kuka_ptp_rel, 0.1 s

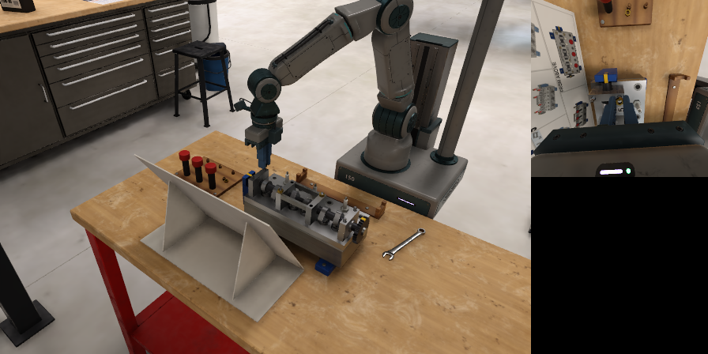R joints 0 19 -28 106 11 58 -127, 486 -182 182, 0 0 -100, -100 -7 0, 12. Torso joints 502. Base. Camera 1190 402 783, -63 -52 -58, -64 77 0

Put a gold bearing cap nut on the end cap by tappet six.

PTP_REL {A1 0.12, A2 0.26, A3 0.11, A4 0.24, A5 0.15, A6 -0.46, A7 -0.14}
GRIP(0.3)
